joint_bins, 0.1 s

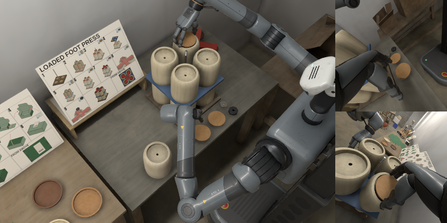R joints 81 33 -33 56 94 -95 -48, 681 -83 340, 0 2 -100, 5 100 2, 85, tips 16 -4 124, 28 98 125, 6 97 124, -13 42 57. L joints 15 50 -10 131 90 -91 -39, 421 159 161, -1 0 -100, 5 100 0, 93, tips 17 8 123, 29 -102 125, 6 -102 125, -13 -40 66. Torso joints 575. Base. Camera 0 740 1399, 37 -38 -84, -72 -70 0

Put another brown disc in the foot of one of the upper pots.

131 129 129 129 129 125 131 244 128 127 128 128 128 128 128 129 128 128 128 129 127 125 123 128 121 130 129 249 128 128 128 128 128 128 128 128 128 128 128 128 128 128 128 128
